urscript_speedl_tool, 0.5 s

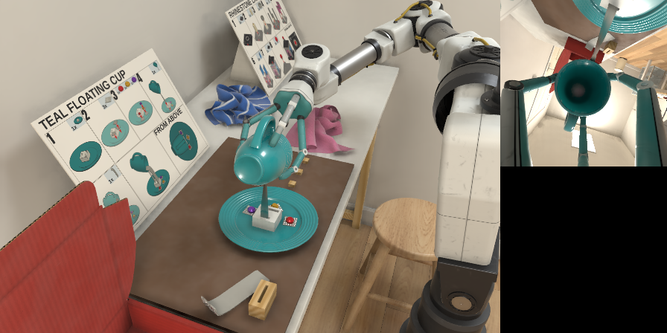R 30 486 735, -38 27 -88, 90 -14 -42, 89, tips 0 -55 198, 44 23 199, -43 23 199. Base. Camera 689, 0 57 82, 100 0 0

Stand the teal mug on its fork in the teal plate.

speedl(in_tool([0.022, -0.003, 0.007, 0.00, 0.00, 0.00]), a=5)
rq_move(146)
set_thumb([0.000, 0.000, 0.000])
set_index([0.000, 0.000, 0.000])
set_middle([0.000, 0.000, 0.000])
set_base([0.000, 0.000, 0.000])
